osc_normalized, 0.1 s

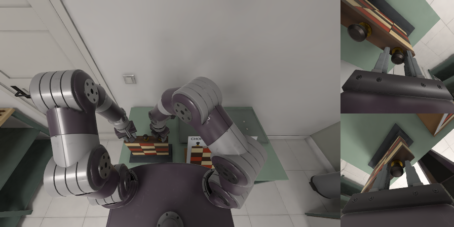R 315 56 295, -1 1 -100, -63 -78 0, 38. L 315 228 293, 2 0 -100, -45 89 -1, 38. Base. Head 0 54. Camera 14 1 948, 58 0 -81, 0 -100 0

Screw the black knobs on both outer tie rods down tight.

[0.000, 0.004, -0.002, -0.001, 0.000, -0.320, 0.91, 0.000, 0.006, 0.001, -0.008, 0.001, -0.320, 0.90, 0.000, 0.000, 0.000, 0.000, 0.000]
